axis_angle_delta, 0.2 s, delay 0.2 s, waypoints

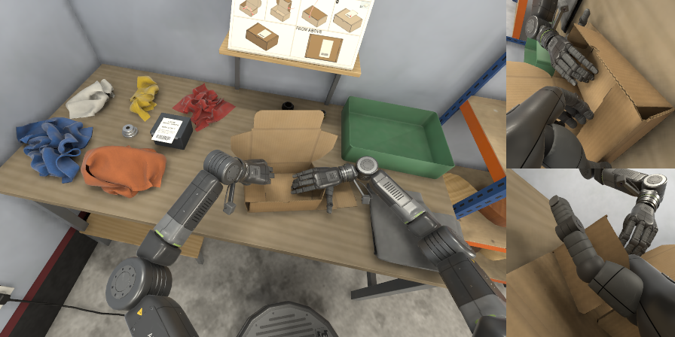R 579 -82 -10, 19 53 -83, -20 85 49, 22, tips 112 63 31, 22 106 124, 2 95 127, -13 87 121, -32 102 104. L 594 111 74, 44 2 -90, 8 99 6, 61, tips 15 -7 125, 19 -83 125, 3 -84 125, -13 -85 122, -27 -87 110. Base. Camera 211 214 734, 54 -14 -83, -16 -99 6

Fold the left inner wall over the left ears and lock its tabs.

right position: -0.2 0.1 -1.2; rotation: -0.36 0.91 0.18 0.9; gripper: 1.9; thumb: 0.0 0.1 0.0; index: 0.1 0.1 -0.1; middle: 0.0 -0.4 0.1; ring: 0.0 0.0 0.0; little: 0.0 0.1 -0.1
left position: 0.0 -0.4 -1.7; rotation: 0.98 -0.20 0.00 1.3; gripper: 6.0; thumb: 0.0 -0.2 0.0; index: 0.2 -0.1 0.1; middle: 0.0 0.0 0.0; ring: 0.0 0.0 0.0
base: 0.1 0.0 0.0
